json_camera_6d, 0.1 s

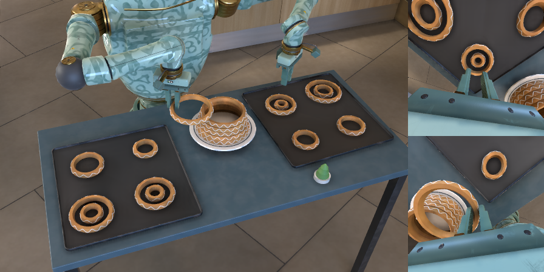R -100 -104 1480, -1 73 68, -98 -15 13, 15. L 296 -203 1636, -1 74 68, -55 56 -62, 24. Base. Camera 1084, 0 -73 -68
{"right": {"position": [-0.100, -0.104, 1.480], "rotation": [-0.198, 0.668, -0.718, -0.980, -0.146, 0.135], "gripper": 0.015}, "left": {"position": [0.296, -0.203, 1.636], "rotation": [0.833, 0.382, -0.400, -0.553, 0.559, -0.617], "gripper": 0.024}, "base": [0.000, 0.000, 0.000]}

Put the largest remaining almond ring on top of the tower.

{"right": {"position": [-0.050, -0.114, 1.491], "rotation": [-0.197, 0.668, -0.718, -0.980, -0.138, 0.141], "gripper": 0.009}, "left": {"position": [0.341, -0.215, 1.664], "rotation": [0.847, 0.368, -0.384, -0.531, 0.569, -0.628], "gripper": 0.024}, "base": [0.000, 0.000, 0.000]}
